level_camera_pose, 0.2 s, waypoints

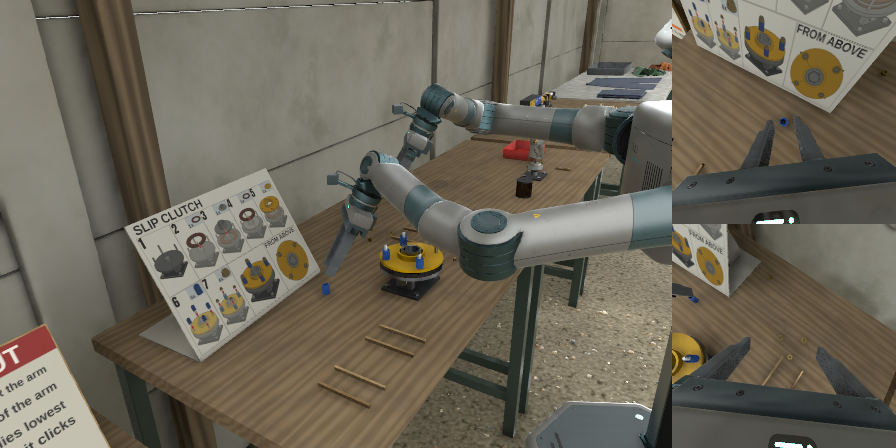R 127 457 1346, -48 88 6, 13 0 99, 122. L -42 556 1060, -47 88 -4, -8 0 100, 37. Base. Camera 628, -2 39 92, 100 5 0
R532614587452588506513500599122 L489639515453588496492500600037 B500500500

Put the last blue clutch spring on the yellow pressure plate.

R532614586 L485648514453588496492501600037
